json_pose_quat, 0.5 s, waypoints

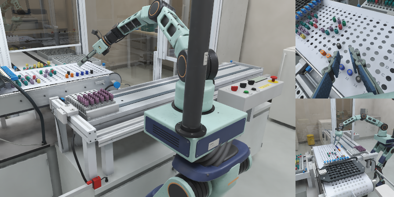R 819 47 133, 52 57 -64, 75 -66 2, 26. Base. Camera -480 624 472, 72 -59 -37, -63 -78 2
{"arm": {"position": [0.819, 0.047, 0.133], "rotation": [0.170, -0.822, -0.377, -0.391], "gripper": 0.026}, "base": [0.000, 0.000, 0.000]}

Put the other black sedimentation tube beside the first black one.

{"arm": {"position": [0.847, 0.114, 0.124], "rotation": [0.144, -0.844, -0.311, -0.413]}}
